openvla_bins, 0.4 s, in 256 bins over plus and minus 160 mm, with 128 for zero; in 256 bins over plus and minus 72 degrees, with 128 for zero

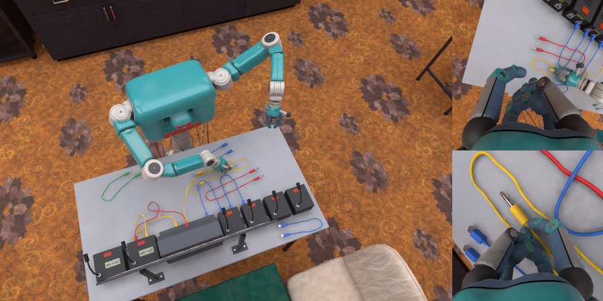R 1 99 1809, 47 27 84, -84 43 33, 0, tips 0 18 96, 10 0 122, 0 -16 68, -4 0 119. L 240 -126 1614, -1 79 61, 1 61 -79, 0, tips 0 -18 96, 12 0 123, 0 16 68, -12 0 123. Base. Camera 1659, 1 -47 -88

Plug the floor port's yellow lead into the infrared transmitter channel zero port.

109 122 87 128 131 135 0 128 128 128 128 128 128 128 128 128 128 128 128 128 128 128 128 128 128 0 128 128 128 128 128 128 128 128 128 128 128 128 128 128 128
